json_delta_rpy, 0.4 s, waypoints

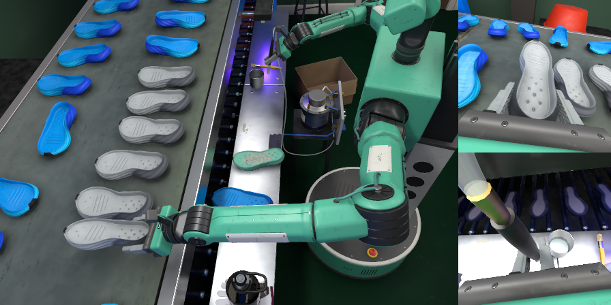R 602 -284 902, 72 29 -63, 39 -92 2, 15. L 591 774 1149, 88 24 -41, 25 -97 -3, 69. Base. Camera 151 981 1920, 32 -53 -78, -92 -38 -11

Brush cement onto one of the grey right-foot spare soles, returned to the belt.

{"right": {"position": {"x": 0.3, "y": -0.2, "z": -1.1}, "rotation": {"roll": 0.2, "pitch": 0.2, "yaw": -0.1}, "grip": 0.00}, "left": {"position": {"x": -13.7, "y": -70.8, "z": 90.0}, "rotation": {"roll": 2.6, "pitch": 0.9, "yaw": -9.1}, "grip": 0.59}, "base": {"forward": 0.3, "left": 0.2, "turn_left": 0.0}}
